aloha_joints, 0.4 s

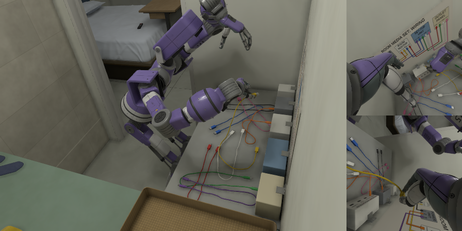R joints 124 54 -67 85 133 -72 -107, 576 -153 302, 62 45 -64, -56 83 4, 3, tips 14 34 124, 16 59 125, 7 45 63, -10 43 56. L joints 158 2 -62 65 77 -115 60, 482 -55 481, 0 0 -100, -100 0 0, 96, tips 15 12 123, 21 -106 124, 4 -106 125, -13 -107 122. Torso joints 352. Base. Camera 724 -1151 1015, -38 69 -62, 91 38 -15
[2.758, 0.028, -1.080, 1.137, 1.340, -2.008, 1.054, 1.00, 0.015, 0.012, 0.123, 0.021, -0.106, 0.124, 0.004, -0.106, 0.125, -0.013, -0.107, 0.122, 2.166, 0.947, -1.171, 1.482, 2.320, -1.252, -1.872, 0.03, 0.014, 0.034, 0.124, 0.016, 0.059, 0.125, 0.007, 0.045, 0.063, -0.010, 0.043, 0.056, 0.352, 0.000, 0.000, 0.000]

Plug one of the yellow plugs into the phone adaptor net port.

[2.750, 0.032, -1.081, 1.149, 1.339, -2.006, 1.060, 1.00, 0.015, 0.012, 0.123, 0.021, -0.106, 0.124, 0.004, -0.106, 0.125, -0.013, -0.107, 0.122, 2.265, 0.849, -1.210, 1.632, 2.166, -1.072, -1.540, 0.00, 0.015, 0.044, 0.121, 0.017, 0.049, 0.122, 0.007, 0.045, 0.063, -0.010, 0.043, 0.057, 0.355, 0.000, 0.000, 0.000]
